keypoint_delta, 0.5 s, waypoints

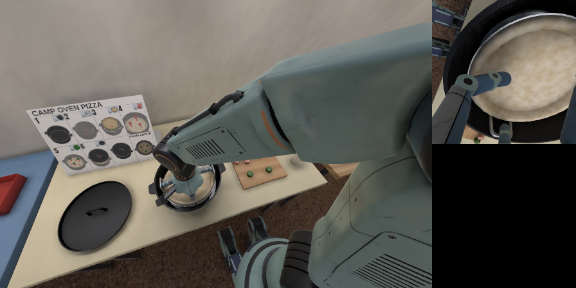R -85 502 177, 0 100 -1, -34 0 94, 126, tips 0 2 141, 90 54 134, -91 54 133. Base. Camera 619, 0 79 61, 100 0 0

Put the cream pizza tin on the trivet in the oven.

R501519498501503499497497511t500500500i506502494m495502495 B500500500
